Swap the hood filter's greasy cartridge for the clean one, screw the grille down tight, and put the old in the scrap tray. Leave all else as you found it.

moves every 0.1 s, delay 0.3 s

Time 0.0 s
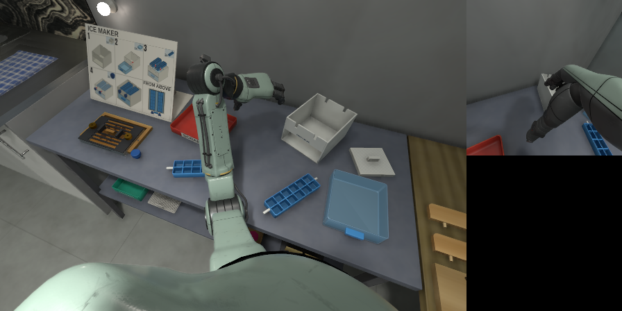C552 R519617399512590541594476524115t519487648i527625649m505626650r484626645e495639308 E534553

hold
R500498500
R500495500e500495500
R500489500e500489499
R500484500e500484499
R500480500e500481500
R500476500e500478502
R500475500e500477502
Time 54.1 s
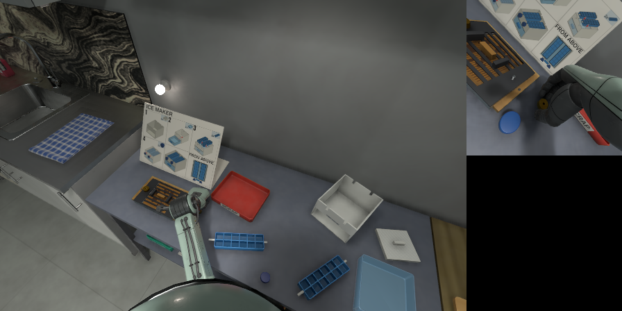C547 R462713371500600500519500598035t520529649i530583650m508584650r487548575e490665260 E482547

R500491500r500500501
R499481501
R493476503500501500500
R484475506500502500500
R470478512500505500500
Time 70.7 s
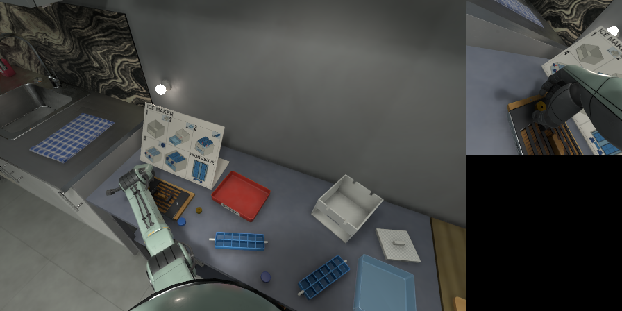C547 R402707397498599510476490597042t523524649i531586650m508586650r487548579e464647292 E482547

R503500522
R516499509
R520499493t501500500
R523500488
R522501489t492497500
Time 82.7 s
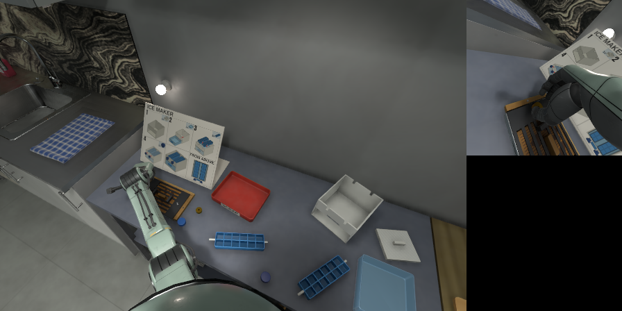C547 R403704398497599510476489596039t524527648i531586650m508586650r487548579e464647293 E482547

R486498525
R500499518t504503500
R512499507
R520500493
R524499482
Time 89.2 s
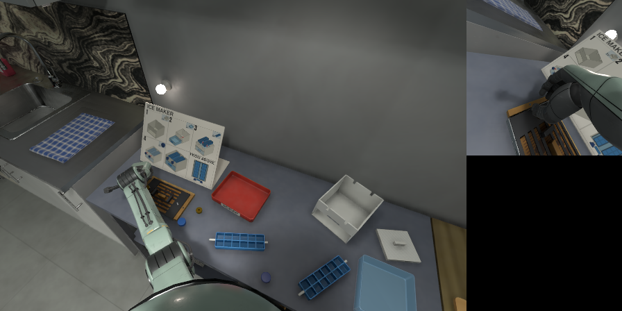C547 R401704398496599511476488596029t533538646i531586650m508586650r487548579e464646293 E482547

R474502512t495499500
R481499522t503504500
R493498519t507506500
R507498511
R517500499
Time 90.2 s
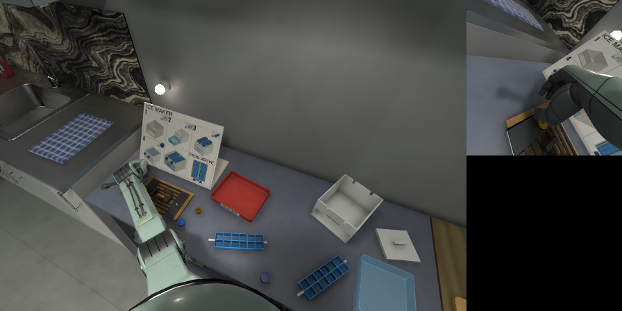C547 R397705401497599510475489596032t526535647i531586650m508586650r487548579e459641296 E482547

R501505485t477475504
R498505481t474473504
R500505488t477479500
R496499498t498501500
R497501500t507509500
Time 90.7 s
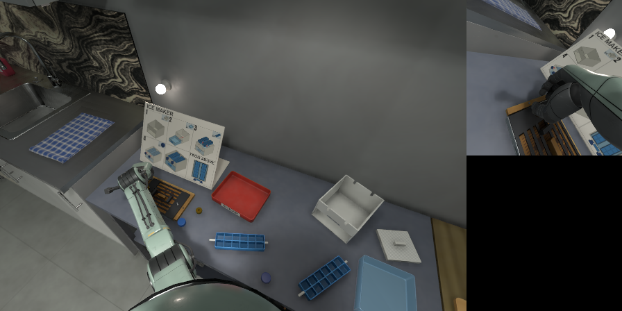C547 R401704395496599510476489597034t528533648i531586650m508586650r487548579e464647290 E482547

R498501500t510511500
Rt506507500
R501499499
R501499500
R500499500
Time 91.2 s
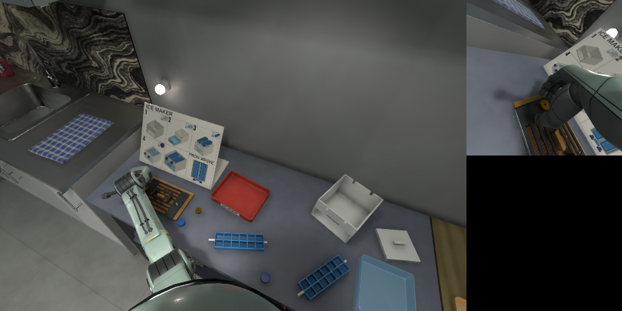C547 R400706392497599510475490596044t517523649i531586650m508586650r487548579e464648289 E482547

hold
hold
R501501501499501500500
R504502505494505499500t500504500i500497500m500497500
R507502509490508498500t500505500i500496500m500495500
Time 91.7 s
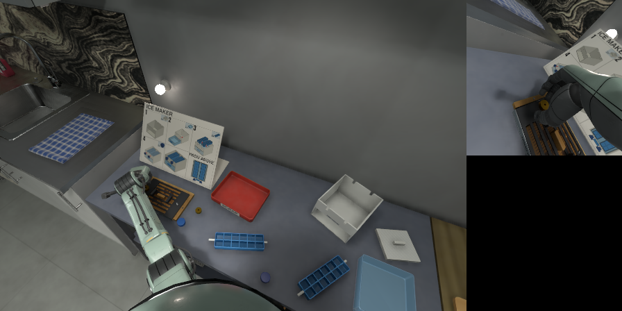C547 R400705393497599510475490596041t519526649i531586650m508586650r487548579e463648289 E482547

R505501507493506498500i500496500
Rt501504499i500499500m500499500
Rt500501500m500499500
Rt500502500i500499500
Rt500506499i499497500m500497499r500500498
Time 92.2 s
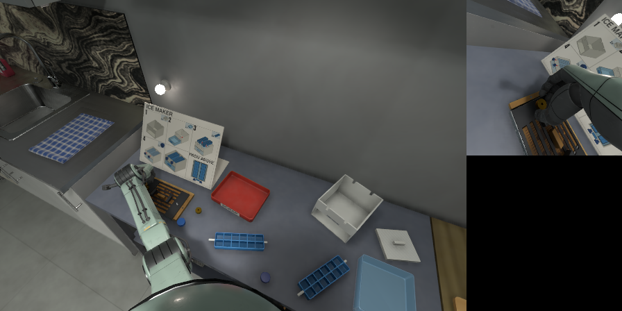C547 R402706395500600500484500599033t519530649i531582650m508582650r487548579e461643295 E482547

Rt500502500i500498500m500498500r500500501
Rt500504500i500495500m500495500r500500501
Rt500499500
Rt500499500i500496500m500496500
Ri500496500m500496500
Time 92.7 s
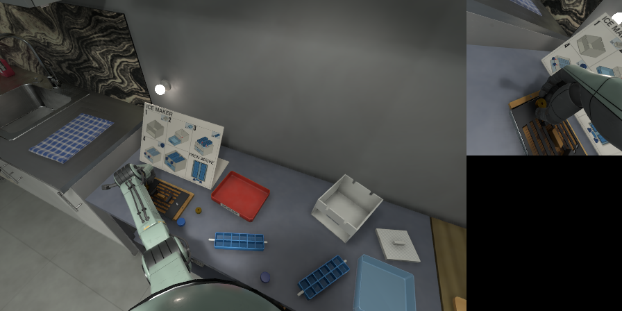C547 R402706395500600500484500599027t519534648i530580650m508580649r487548578e460643295 E482547

Ri500496500m500496500
Rt500503500i500499500m501500500
Rt501508498i499498499m500499499r500500498
R501500500500498500500r500500496
R500500500500489500500t501507498i499496499m500497499
R500500501500479500500t500508499i500495499m500497499r500500496
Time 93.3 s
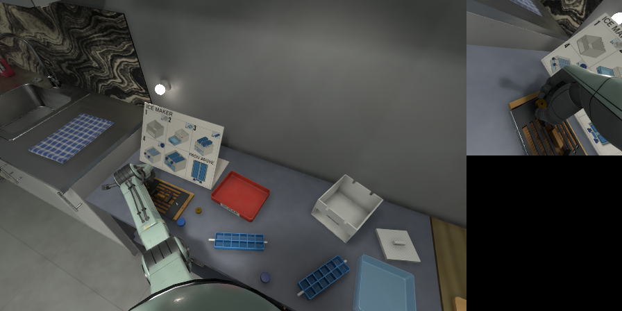C547 R402706395500600500484500599021t519533649i531574650m508573650r487548580e460643295 E482547

R501499501500474501500t500509498i500494498m500497499r500500497
R500499501500473501500t498510498m500497499r500500497
R500500500500473500500t496512497i499494498m500497499r500501497
R500500500500473500500t495513496m500496498r500501497
R501500501500473501500t495514496i499493498m500495498r500501497
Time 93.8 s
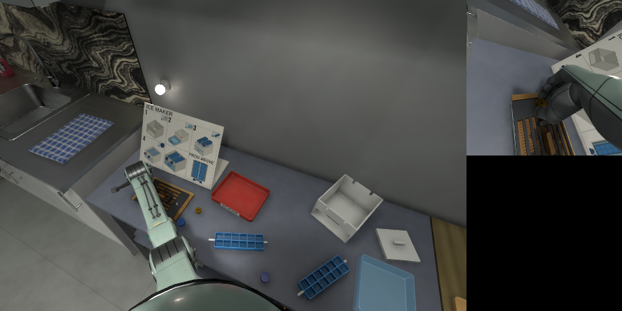C547 R402706395500600500453500588019t523536649i531574650m508572649r487548574e464644296 E482547

R502499501499474501500t494514496r500501497
R501498501499477501500r500501497
R500497501500481500500r500501498
R500496500500484500500
R500495500500486500500
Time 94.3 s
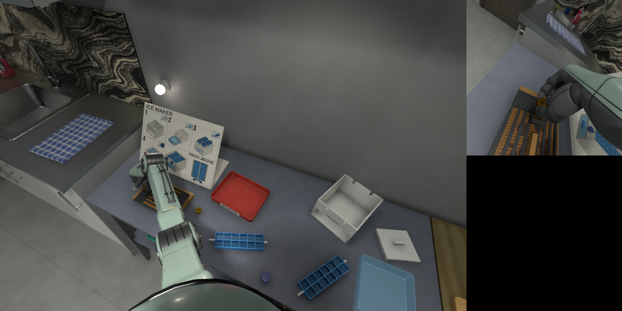C547 R402706395500600500419500559017t521537648i531574650m508572649r487550570e467640304 E482547

R500495500500490500500
R500495500499495501500t495512496i498490497r500501499
R501499499499498500500t500511497
Rt501507498i498493498m500497499
R500501500500500500500
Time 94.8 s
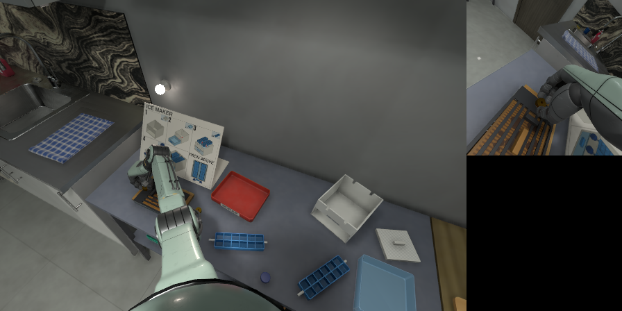C547 R402705395500600501406500534017t518538648i532575650m508572649r487551568e467632311 E482547

Rt502507498i498494498
R500497499
R498490499500501500500
R492486497500503500500
R477489493500508500500
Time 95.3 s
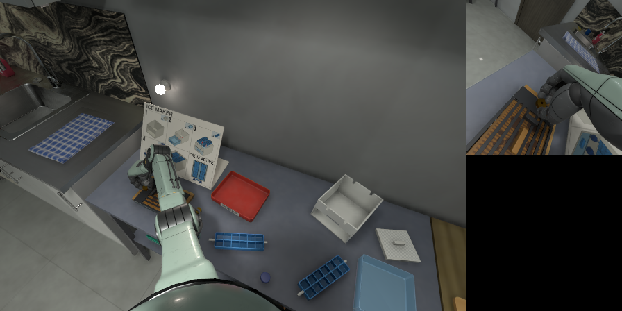C547 R402705395500600500405500532018t517537648i531574650m508572649r487552567e466631312 E482547

R463496489501513499500t503509498
R455503487501516499500t503510498i498493498m500497499
R455510487501517500500t503511498m500496499
R458517488502516500500t502513497i498491498
R466520490502513499500m500496498
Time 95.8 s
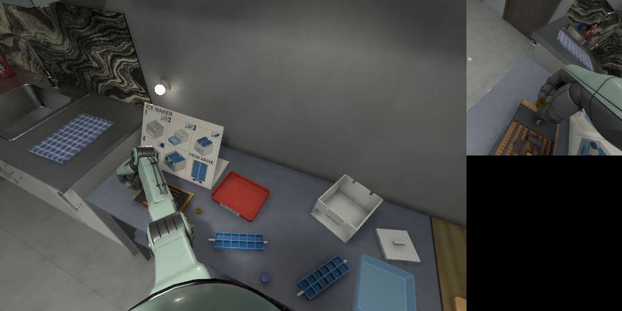C547 R390700391501600500411500546018t518536648i531574650m508572649r487552567e462634308 E482547

R479520494501508500500i498491497
R491518497
R498514499
R500508500501500500500t502508498i499494498m500497499
Rt500502500i500499500m500499500
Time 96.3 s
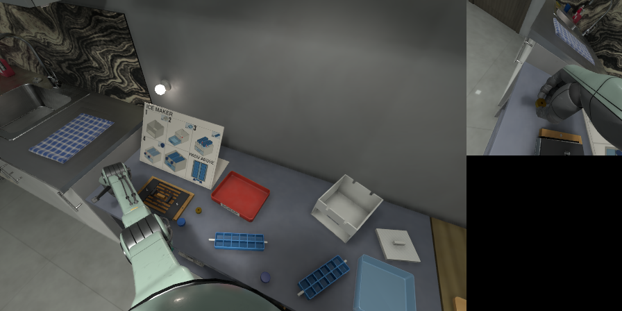C547 R373710386502600501424500565017t518537648i531574650m508572649r487552567e450630304 E482547

Rt500499500i500501500m500501500
hold
Rt500499500i500501500m500501500
Ri500501500m500502500
Rt500496500i500504500m500504500
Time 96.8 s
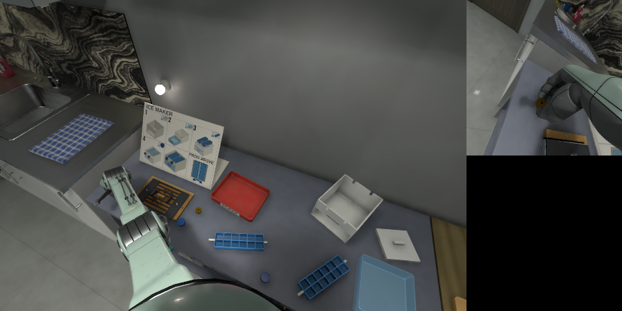C547 R372713386502600502424500565020t518535649i531576650m508572649r487552567e448628305 E482547

Rt501492500i499508500m500511501r500498505
Rt501493500i499508500r500498506
Rt501497500i500504500m500506501r500499508
Rr500499507
Rr500499506
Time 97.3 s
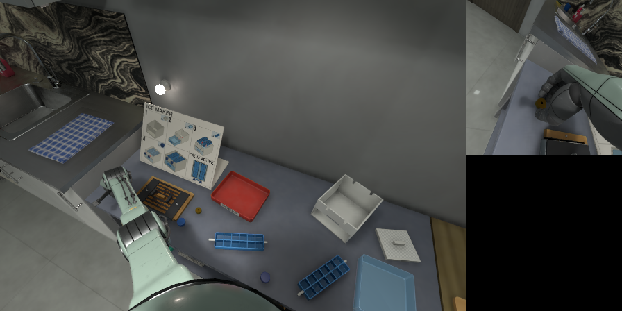C547 R372713386502600502424500565032t518530649i531582650m508580650r487550569e448629304 E482547

R500500500i500499500r500499504
hold
hold
hold
hold
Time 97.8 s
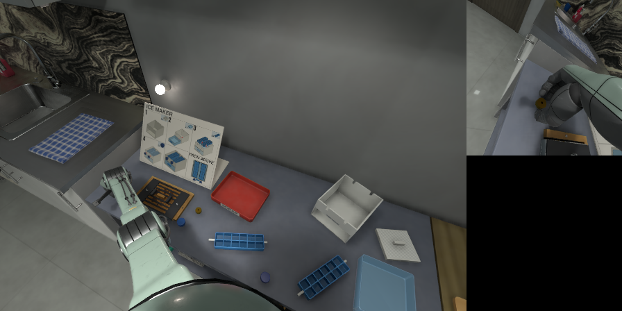C547 R372713386502600502424500565036t519528649i531584650m508584650r487549579e448628304 E482547

R500500501
hold
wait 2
R500491500
R501482500
R506477499502499499500
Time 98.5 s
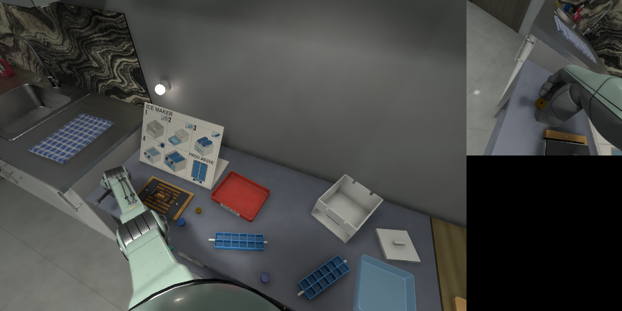C547 R372713386502600502424500565036t519528649i531584650m508584650r487549579e448628305 E482547

R512476498504498497500
R518478498506497495500
R525483497509496493500
R531488496511496492500
R535490496512495491500
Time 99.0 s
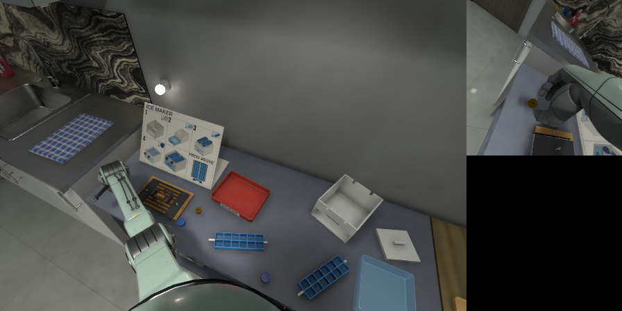C547 R376702386504600507423499563036t519528649i531584650m508584650r487549579e452635300 E482547

R538492497513494491500
R539494497514494490500
R539496497514494490500
R539499496514494490500
R539501496514494490500
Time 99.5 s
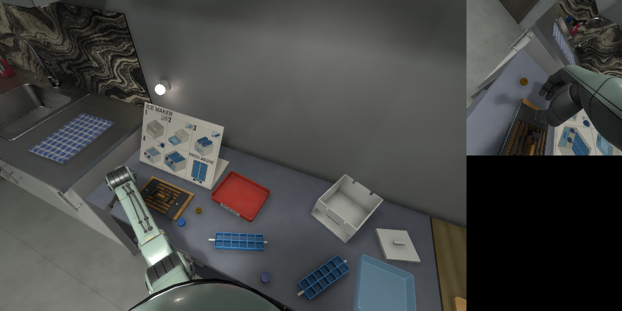C547 R395695385517594530417497555036t519528649i531584650m508584650r487549579e463649288 E482547

R536504497513495490500
R530506498511496492500
R520507498507497494500
R511507499504498496500
R504504500
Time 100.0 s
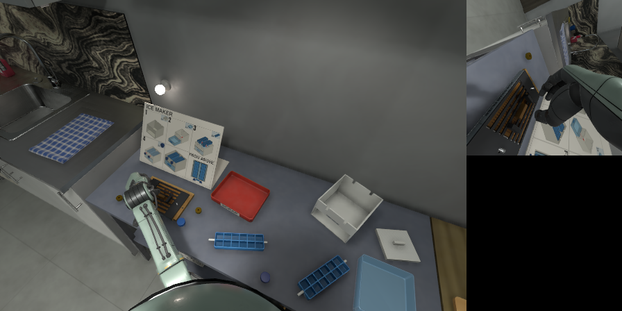C547 R416695385527579555411499545036t519528649i531584650m508584650r487549579e475659273 E482547

R501502500
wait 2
Ri500501500
Rt500494502i499509502m500494496
Rt500480502i495523502m499478480
Rt500467501i491534500m499472460
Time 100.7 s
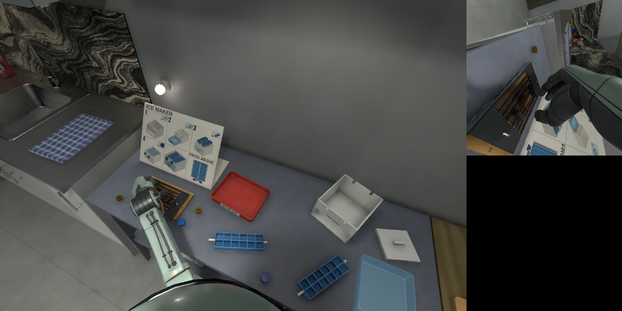C547 R420697384529574560410500543036t519528649i531584650m508584650r487549579e479661269 E482547

Rt501466497i492531496m500478451
Ri494519496m501490465
Ri497507497m501498480
Rt500496499m501499491
hold
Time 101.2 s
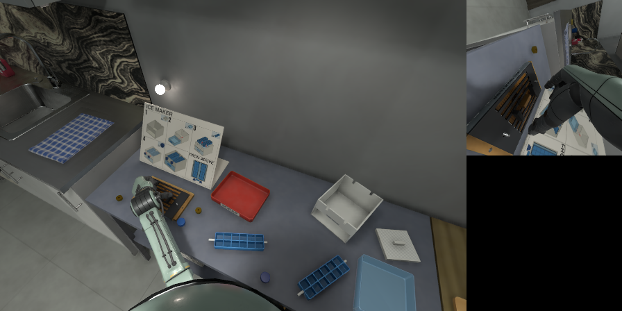C547 R420697384529574560410500543070t519498650i523618651m507555611r487549579e479661269 E482547

hold
hold
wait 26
R500509500t500506501i499493502
R500518500500501501500t500507501
R500520500
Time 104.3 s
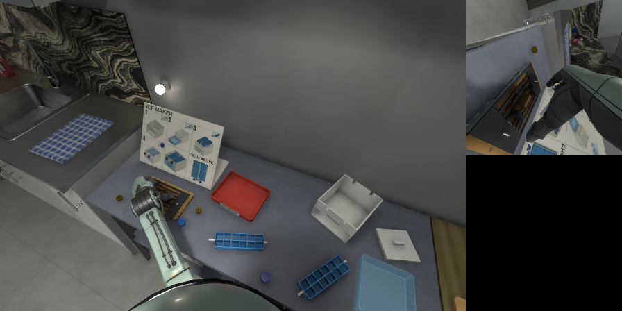C547 R420697384529574560410500543083t519487647i520625648m508552589r487549579e479661269 E482547

R500518500501500500500i500496500
R500515499t500501500i500499500
R500511499t500507501i500494501m500500499r500500499
R500505500t500502500i500499500m500501500r500500501
Rt500505501i500494501r500499500
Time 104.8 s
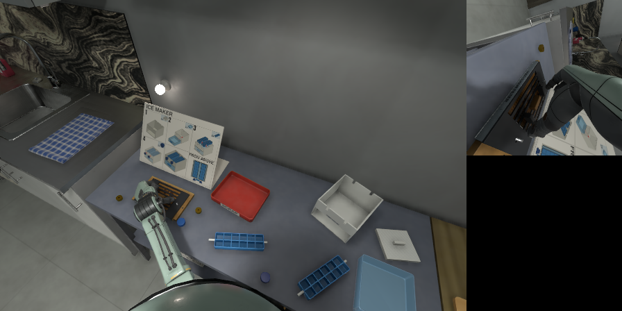C547 R420706384529574560410500544071t520494648i519617650m508552589r487549579e480661268 E482547

Rt500499500i500502500r500500501
Rt500501500i500500499
Rt500503499i500498499
Rt500507500i500493500
Rt500504500i500495500
Rt500501500i500498500
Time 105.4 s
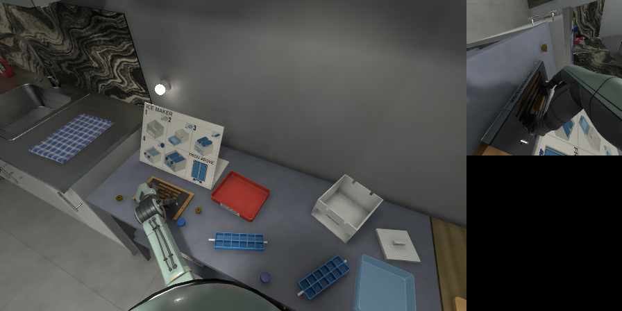C547 R420708384529574560410500544067t520498649i519614650m508553589r487548580e480661268 E482547

Rt500508501i501491501m500500499r500500498
Rt500516501i501484501m500499496r500500496
Rt500521500i501479500
Ri501480500m500500496r500500496
Rt501521500m500500496r500500497
Rm500500496r500500497
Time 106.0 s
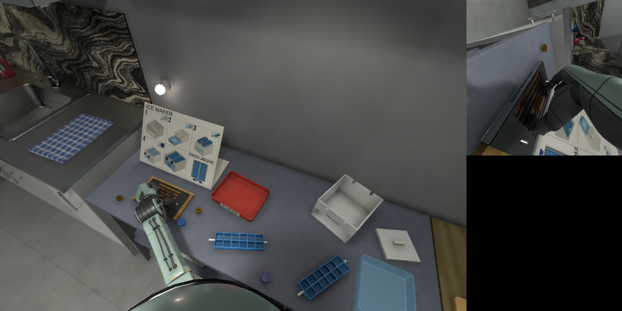C547 R420708384529574560410500544059t520503649i520609650m508552587r487549577e480661268 E482547

Rm500500496r500500497
hold
R500499500t501520500m500500496r500501497
R500491500
R501482500m500500497r500501497
R503477499m500501498r500501498
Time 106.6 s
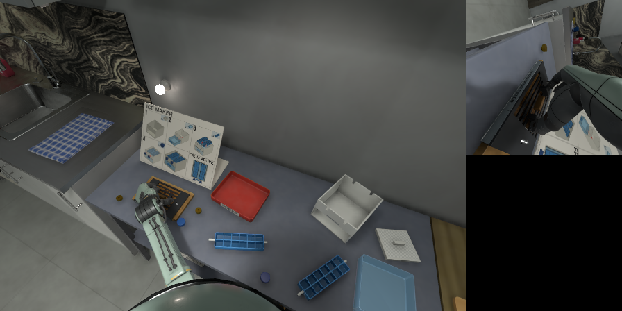C547 R420708384529574560410500544059t520503649i519609650m508552581r487549572e480661268 E482547

R508476498500501500500
R523480495m500501499r500502499
R538487491500502500500
R547492489500503500500
R550494488
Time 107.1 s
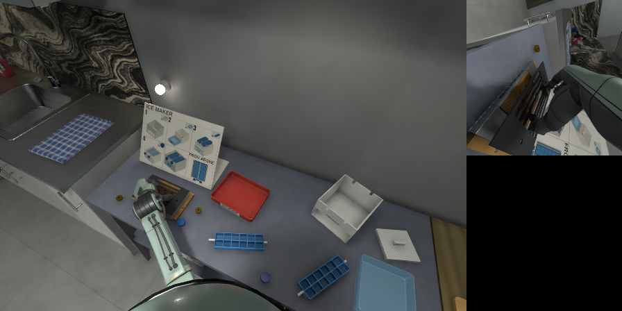C547 R422699384529574560410499544059t520503649i519609650m508553576r487550568e481662268 E482547

R550497488500502499500
R550499489500503499500
R550499489500503500500
R551500488500503500500
R551501488500503499500
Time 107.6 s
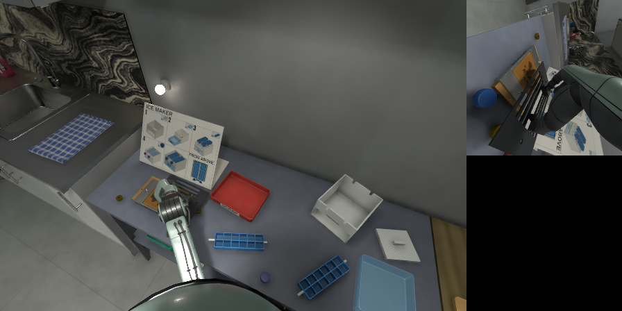C547 R447694378531574559412499547059t520503649i519609650m508554576r487552568e491665256 E482547

R550501488500503499500
R550501489500503499500
R550502489500503499500
R550503488499503499500
R550503488499503499500
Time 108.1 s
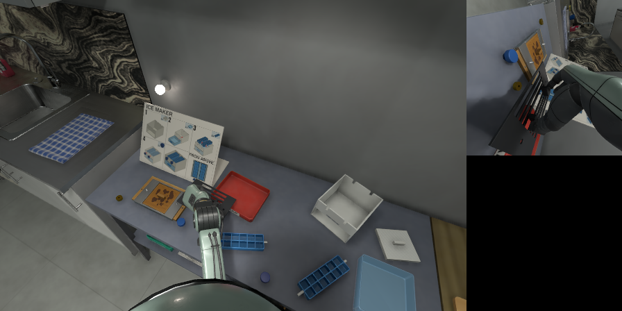C547 R475694371533574558414499551059t520503649i519609650m508554576r487552568e497666243 E482547

R550504489500503499500
R550504489500503499500
R550505488500503499500
R551506488500503500500
R550508488499503500500
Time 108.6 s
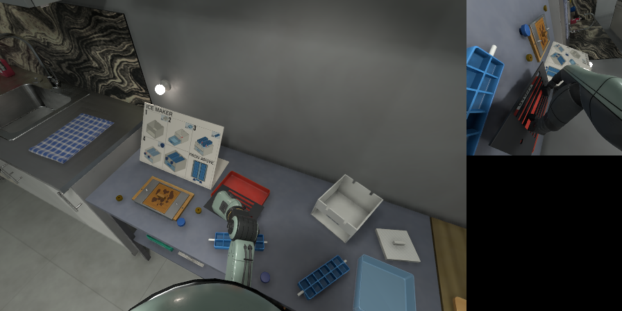C547 R503695365536574557416499554059t520503649i519609650m508554576r487552568e496666236 E482547

R550508489499504499500
R550509489
R549509489499503499500
R546512490499503499500
R541514491500503499500
